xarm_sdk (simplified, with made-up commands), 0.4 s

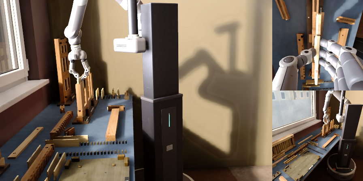R 301 336 269, 1 -10 -99, -55 -83 8, 4, tips 0 -15 176, 30 12 178, 0 13 178, -30 13 177. Base. Camera -1325 981 529, 82 -53 -21, -55 -83 -4
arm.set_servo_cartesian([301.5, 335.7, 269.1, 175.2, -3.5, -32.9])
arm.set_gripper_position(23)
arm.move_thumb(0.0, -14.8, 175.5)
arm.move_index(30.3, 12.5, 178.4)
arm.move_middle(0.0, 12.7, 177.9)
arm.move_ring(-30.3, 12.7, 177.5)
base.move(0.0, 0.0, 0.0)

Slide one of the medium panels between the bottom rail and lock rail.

arm.set_servo_cartesian([302.3, 334.8, 211.1, 175.5, -3.4, -33.0])
arm.set_gripper_position(0)
arm.move_thumb(0.0, -4.6, 171.2)
arm.move_index(30.3, 5.4, 175.4)
arm.move_middle(0.0, 7.3, 176.0)
arm.move_ring(-30.3, 6.9, 175.0)
